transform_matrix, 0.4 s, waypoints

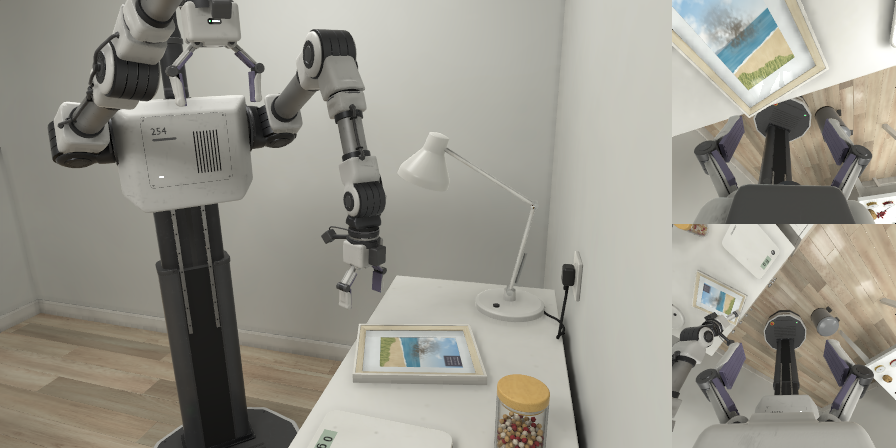R 649 -9 1417, 0 0 -100, 0 -100 0, 96. L 546 262 999, -5 -4 -100, 40 -92 2, 96. Camera 1375 -152 1435, -88 39 -28, 41 91 -5
right matrix: 1.000 0.000 -0.003 0.649 0.000 -1.000 -0.002 -0.009 -0.003 0.002 -1.000 1.417; gripper: 0.096
left matrix: 0.917 0.396 -0.048 0.546 0.395 -0.918 -0.041 0.262 -0.061 0.019 -0.998 0.999; gripper: 0.096

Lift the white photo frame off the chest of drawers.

left matrix: 0.649 0.758 -0.070 0.527 0.752 -0.652 -0.093 0.277 -0.116 0.008 -0.993 0.938
